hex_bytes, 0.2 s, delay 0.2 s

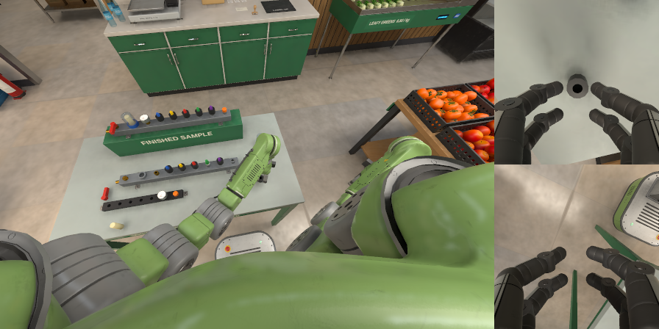R 477 665 262, 0 100 0, -81 0 -58, 22, tips 18 -19 146, 18 19 147, -18 19 146, -18 -19 146. L 72 746 340, 0 100 -1, 18 1 98, 31, tips 19 24 147, 18 -24 147, -18 -24 147, -18 24 147. Base. Head -10 62. Camera 1635, 0 88 47, 100 0 0

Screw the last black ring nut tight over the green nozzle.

800800800800800800D3180080080080080080080080080080080080080F80A872800800800C0F800800800800800800800800800800800800800800800800800
